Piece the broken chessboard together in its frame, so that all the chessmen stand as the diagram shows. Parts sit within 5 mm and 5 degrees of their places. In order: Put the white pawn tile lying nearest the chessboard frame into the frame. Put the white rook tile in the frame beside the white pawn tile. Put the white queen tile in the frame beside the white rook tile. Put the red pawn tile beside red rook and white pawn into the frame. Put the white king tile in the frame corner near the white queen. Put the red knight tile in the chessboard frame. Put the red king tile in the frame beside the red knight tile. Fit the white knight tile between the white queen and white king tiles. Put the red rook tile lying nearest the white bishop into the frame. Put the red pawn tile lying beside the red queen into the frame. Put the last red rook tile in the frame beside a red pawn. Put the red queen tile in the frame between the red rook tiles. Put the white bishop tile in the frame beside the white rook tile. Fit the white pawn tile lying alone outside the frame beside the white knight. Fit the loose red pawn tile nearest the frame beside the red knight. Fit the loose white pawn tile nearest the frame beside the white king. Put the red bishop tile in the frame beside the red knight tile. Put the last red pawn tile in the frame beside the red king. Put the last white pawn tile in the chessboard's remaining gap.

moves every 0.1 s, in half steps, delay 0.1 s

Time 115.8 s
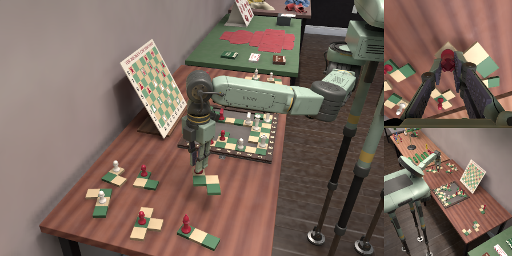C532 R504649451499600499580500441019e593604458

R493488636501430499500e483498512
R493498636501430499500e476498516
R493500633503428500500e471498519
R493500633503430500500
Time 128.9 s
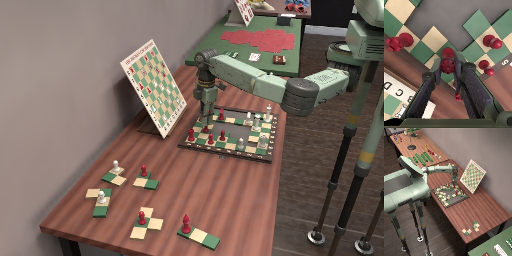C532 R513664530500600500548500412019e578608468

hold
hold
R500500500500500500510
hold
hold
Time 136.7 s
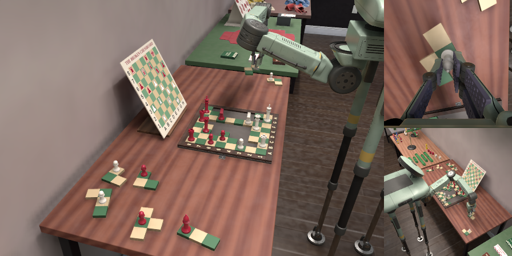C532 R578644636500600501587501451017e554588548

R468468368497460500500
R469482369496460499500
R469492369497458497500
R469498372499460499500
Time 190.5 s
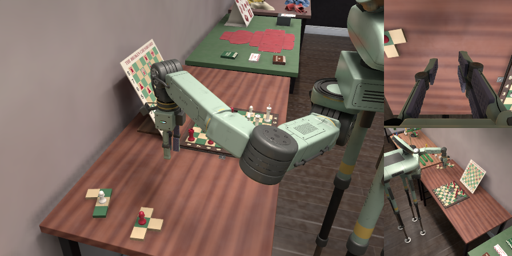C532 R481648448500600500530500595035e541601380

R453548384500508500500
R454550388499510501500
R459546398499508501500
R463540413499506501500
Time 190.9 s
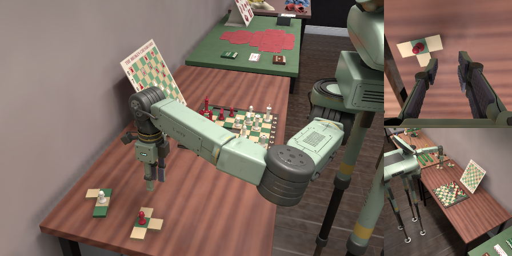C532 R471658423500600501537499593035e547608375

R476526444499504501500
R488512475
R496504493499502501500
hold
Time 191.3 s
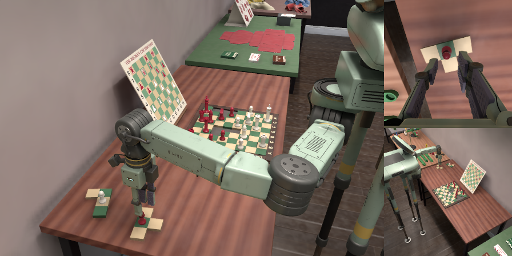C532 R467662413500600501539499592035e548610374

hold
hold
hold
R499510501
R497522500
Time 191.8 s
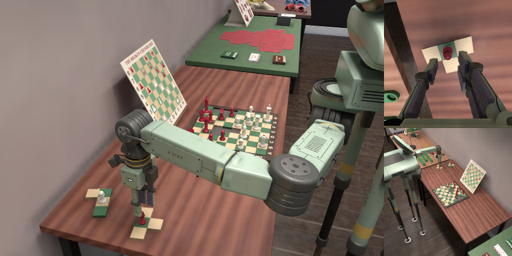C532 R467663413500600500539500592035e548610374

R499534499
R499536499500500500492
R500530500
R500522500
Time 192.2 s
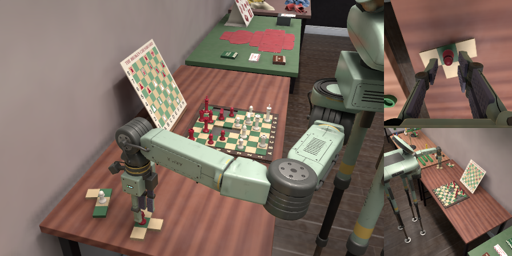C532 R466670413500600500539500592030e548613373

R500512500
hold
hold
R500500500500500500473
hold
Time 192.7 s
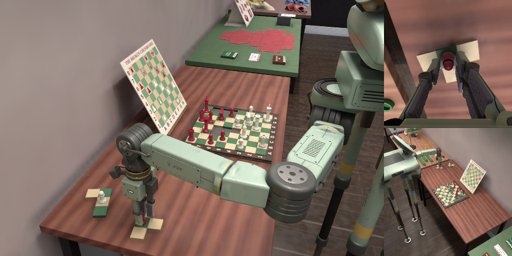C532 R466672413500600500539500592027e548614373

hold
hold
hold
hold
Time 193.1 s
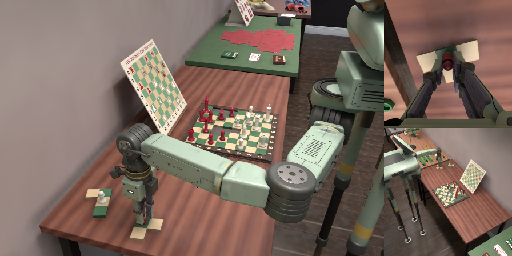C532 R466672413500600500539500592016e548614373

hold
hold
R500498500
R500486500
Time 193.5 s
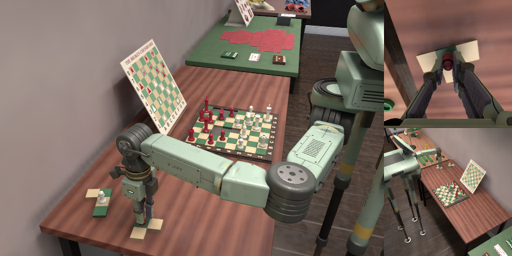C532 R466672413500600500539500592015e548614373

R500472500
R500458500
R500450500
R500454500
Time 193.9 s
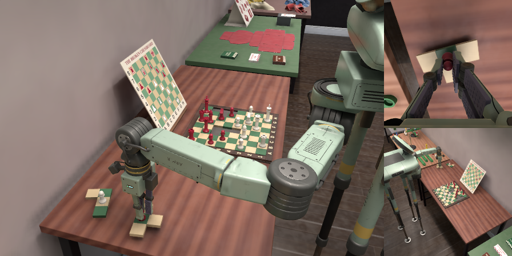C532 R466665413500600500539500592015e548610374

R500468500
R500486500
hold
hold
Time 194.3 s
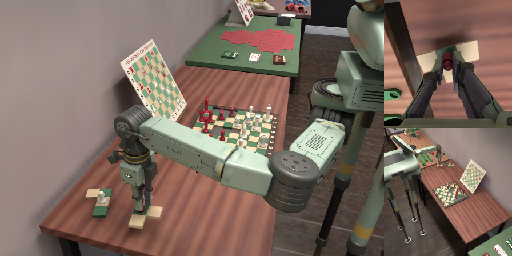C532 R466659413500600500539500592015e547608374

R503496508500502500500
R509492520500506500500
R520478546500514500500
R531466573500522500500e489492509
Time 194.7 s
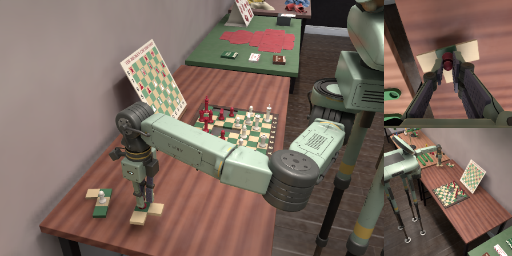C532 R468657418500600500544500590015e547606374

R541456596500530500500e483484515
R550452610500534500500e478476520
R553448616500536500500e470470529
R552448617501536499500e473442538
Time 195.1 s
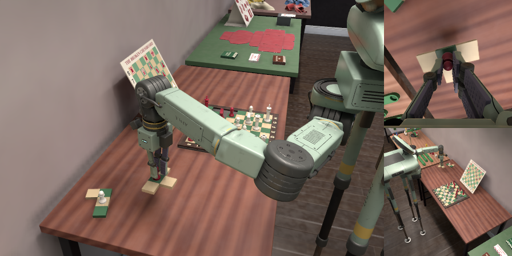C532 R477648437499600499562501579015e544603377

R552454617500536497500e470438543
R550462616501536499500e463460548
R552476617501536499500
R553488619501536499500
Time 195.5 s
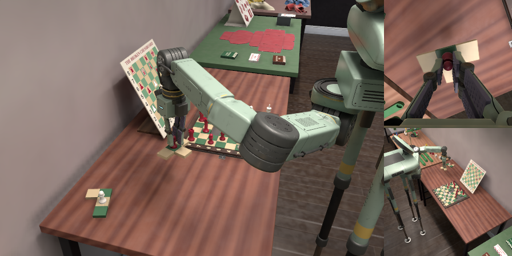C532 R489639465499600499582501557015e535592389

R552494620501538499500
R550498616501536499500
R552500617501536499500
R550500616501536501500
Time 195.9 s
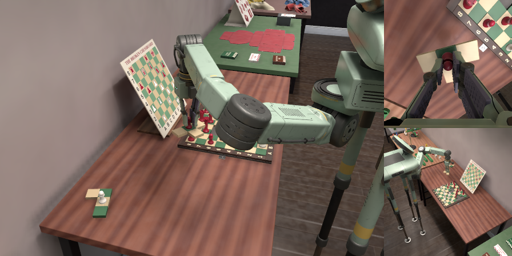C532 R500638491500600499595500532015e524589405

R552500617501536501500
R552500617501536499500
R552500617501536499500
R552500617501536499500
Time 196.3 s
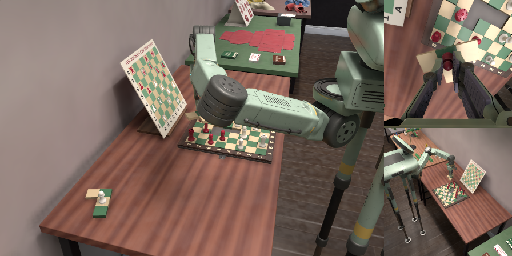C532 R512638517500600499600500505015e515587427

R549500615501536501500
R552500617501536501500
R550500616501536501500
R550500616503536500500
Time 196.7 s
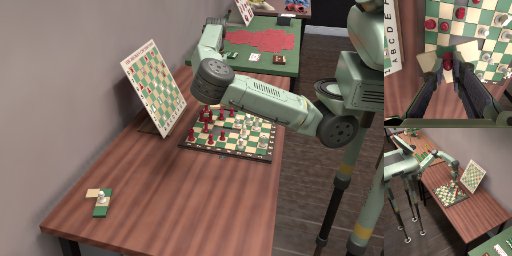C532 R523638542500600499598500478015e512587453

R552502617503536500500
R549510615501536501500
R541528599501530501500
R534550581503524500500
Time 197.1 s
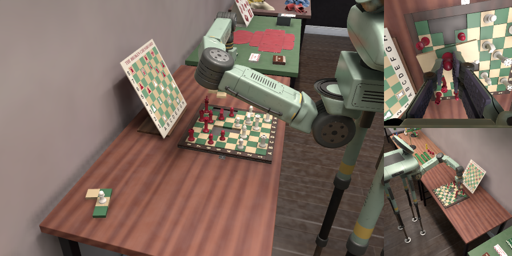C532 R533641566500600499589500454015e517590478

R520574549503516500500
R506590522
R500586506
R497574500500500500500
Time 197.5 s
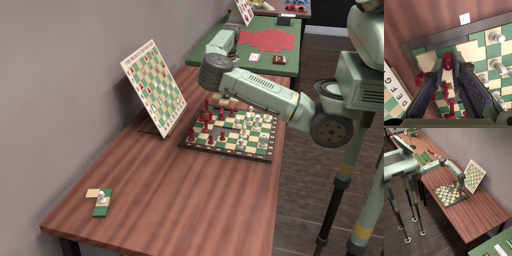C532 R536658573500600500585500447015e517599485

R499550499
R499524499
R499508499
hold
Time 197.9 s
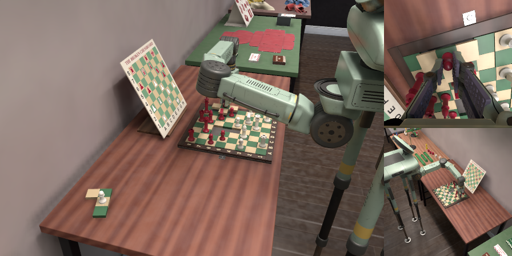C532 R536665573500600500585500447015e516602485

hold
hold
R500504500
R499512499
R499518499
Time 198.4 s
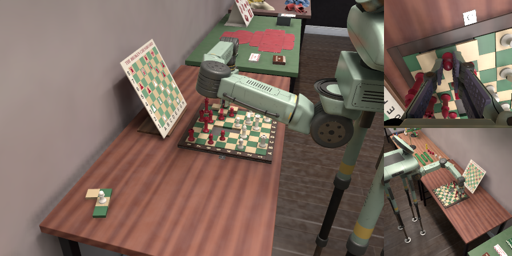C532 R536667573500600500585500447015e516603485

R500520500
R501516499
R501514499
hold
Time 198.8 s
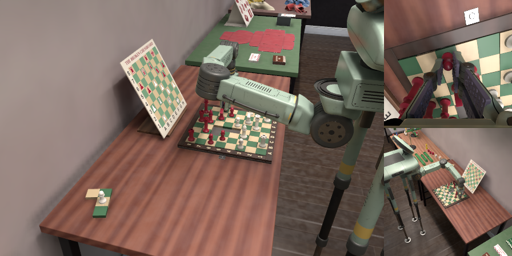C532 R536670572500600500585500447015e515604485

hold
R500500500500500500500
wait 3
R500500500500500500510
hold
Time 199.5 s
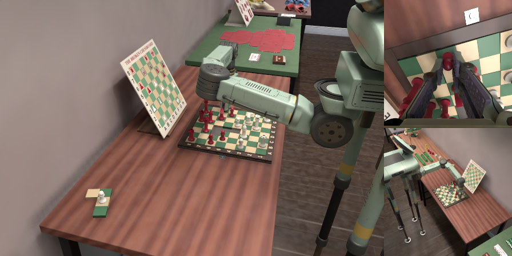C532 R536670572500600500585500447017e515604485

hold
hold
R500498500
R500492500
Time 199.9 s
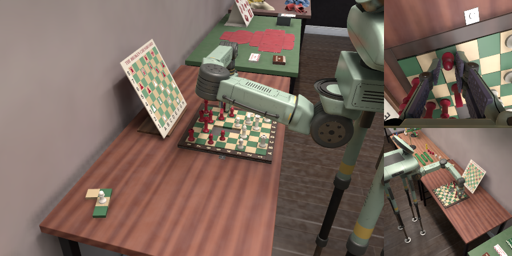C532 R536670572500600500585500447025e515604485

R500478500
R499452499
R494430492500500500510
R482422475499498501500
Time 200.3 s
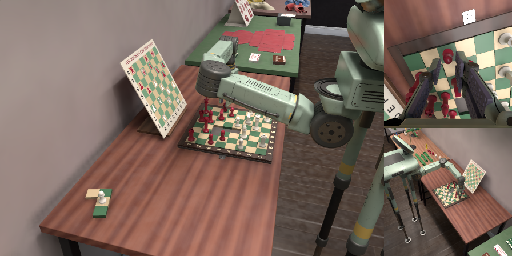C532 R536660572500600500585500447026e516600483

R466426454500496500500
R445444427500494500500
R429468406500494500500
R425488399500494500500
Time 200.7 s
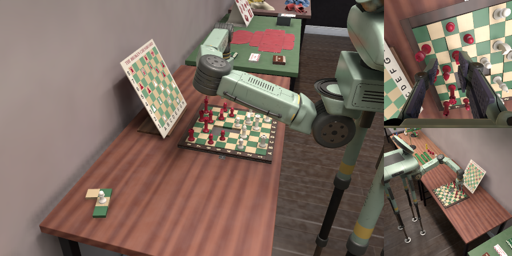C532 R525648557499600500587501451035e512593468

R422498396499494499500
R422502393499492499500
R422500396499492499500
R420500395499494501500
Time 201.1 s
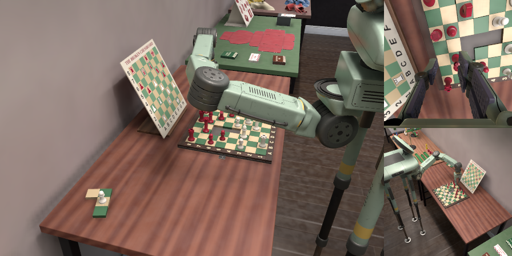C532 R508648534500600501589500455035e510594444

R422500396499494501500
R423500395499492499500
R425500396499492499500
R422502396499492501500
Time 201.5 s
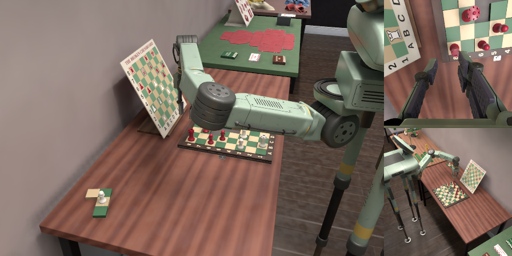C532 R494648515500600500591500459035e512595429

R419502394499492501500
R422500396500494500500
R420500395500494500500
R423502395499492501500
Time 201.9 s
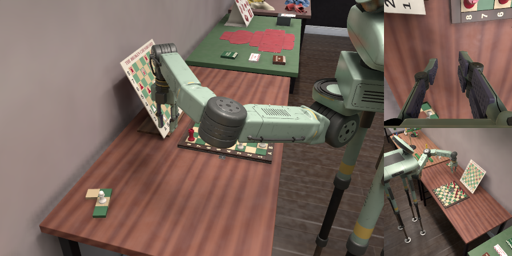C532 R474648489500600501594500465035e518598410

R425506396497492500500
R423514398500494500500
R422522396499494501500
R420530395499492501500
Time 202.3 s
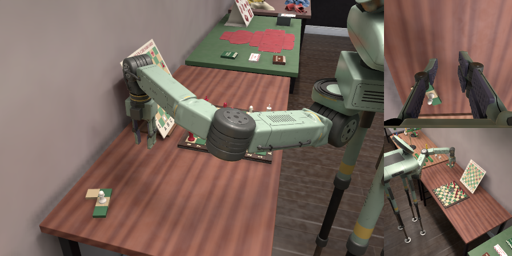C532 R458651466501600500595500470035e521601403

R422536399499492501500
R423538398499492501500
R426536400499494501500
R432534409499494501500
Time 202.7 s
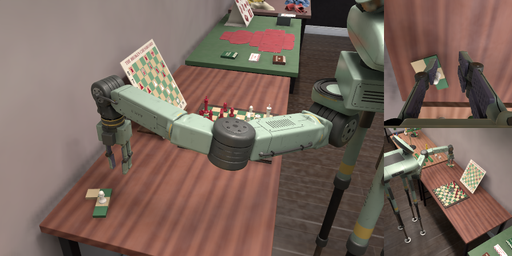C532 R441658443501600500597499475035e521606402

R444528428499494501500
R465516459
R481508479
R491502495
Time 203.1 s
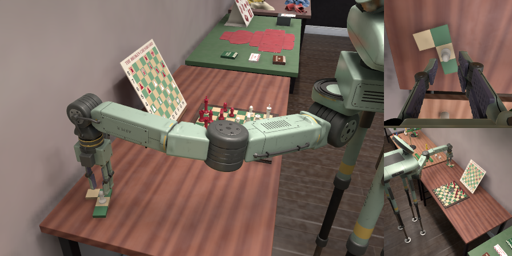C532 R433662432501600500597499478035e519608405

hold
hold
hold
hold
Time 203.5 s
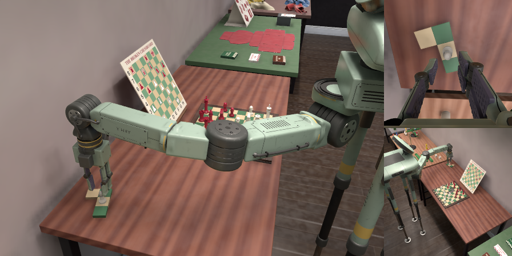C532 R433663432500600500597500478035e519608406

R499512501
R499522501
R500534503
R501536501501500501492
R500532500
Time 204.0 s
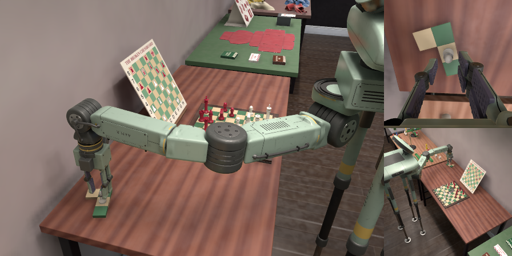C532 R432668432500600500597500478035e519611405

R500524500
hold
R500504500
hold
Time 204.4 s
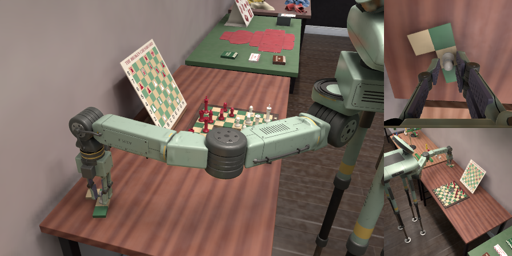C532 R432672432500600500597500478027e519613404

R500500500500500500473
hold
hold
hold
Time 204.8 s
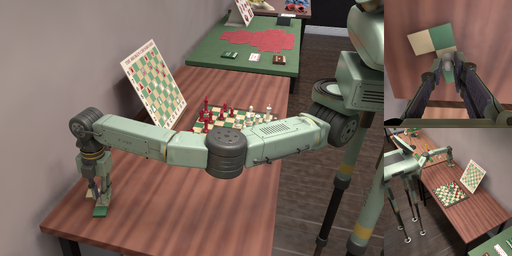C532 R432672432500600500597500478016e519613404

hold
hold
hold
hold
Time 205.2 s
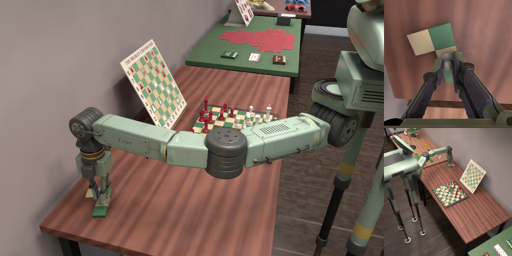C532 R432672432500600500597500478015e519613404

R500494500
R500480500
R500464500
R500452500
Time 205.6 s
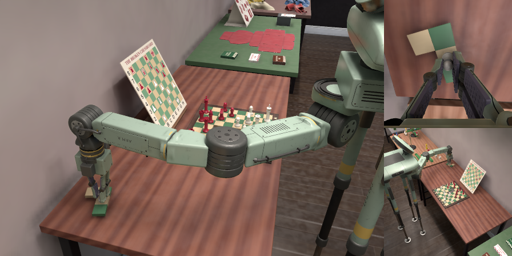C532 R432669432500600500597501478015e519612404

R500450500
R500462500
R500476500
hold
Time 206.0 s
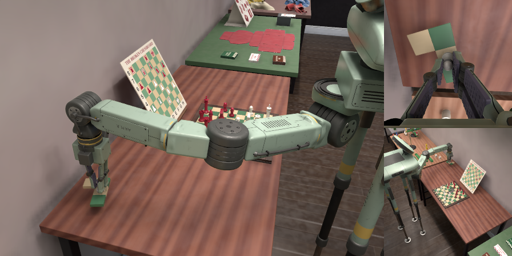C532 R432660432500600500597501478015e519607405

R500498500
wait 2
R506496505500498500500
R515490514500494500500
R534476534500488500500
